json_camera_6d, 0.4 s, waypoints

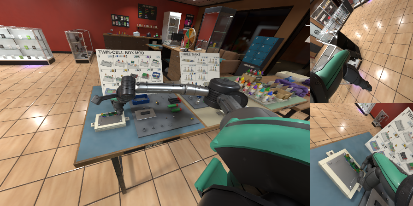R -187 47 525, -11 77 62, -62 -54 57, 0, tips 18 36 105, 19 57 107, 7 44 73, -10 41 64, -22 40 58. L -550 44 27, -9 80 59, 95 25 -20, 96, tips 15 12 123, 21 -106 124, 4 -106 125, -13 -107 122, -28 -104 102. Base. Head -40 30. Camera 398, 9 -80 -59
{"right": {"position": [-0.187, 0.047, 0.525], "rotation": [-0.779, 0.324, -0.536, -0.617, -0.543, 0.570], "gripper": 0.000, "thumb": [0.018, 0.036, 0.105], "index": [0.019, 0.057, 0.107], "middle": [0.007, 0.044, 0.073], "ring": [-0.010, 0.041, 0.064], "little": [-0.022, 0.040, 0.058]}, "left": {"position": [-0.550, 0.044, 0.027], "rotation": [0.306, -0.539, 0.785, 0.948, 0.252, -0.197], "gripper": 0.096, "thumb": [0.015, 0.012, 0.123], "index": [0.021, -0.106, 0.124], "middle": [0.004, -0.106, 0.125], "ring": [-0.013, -0.107, 0.122], "little": [-0.028, -0.104, 0.102]}, "base": [0.000, 0.000, 0.000], "head": [-0.704, 0.522]}

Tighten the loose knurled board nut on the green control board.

{"right": {"position": [-0.188, 0.048, 0.524], "rotation": [-0.777, 0.327, -0.538, -0.621, -0.541, 0.568], "gripper": 0.006, "thumb": [0.018, 0.032, 0.106], "index": [0.018, 0.061, 0.108], "middle": [0.006, 0.044, 0.074], "ring": [-0.010, 0.040, 0.065], "little": [-0.021, 0.039, 0.059]}, "left": {"position": [-0.551, 0.044, 0.027], "rotation": [0.306, -0.539, 0.785, 0.948, 0.251, -0.197], "gripper": 0.096, "thumb": [0.015, 0.012, 0.123], "index": [0.021, -0.106, 0.124], "middle": [0.004, -0.106, 0.125], "ring": [-0.013, -0.107, 0.122], "little": [-0.028, -0.104, 0.102]}, "base": [0.000, 0.000, 0.000], "head": [-0.694, 0.525]}
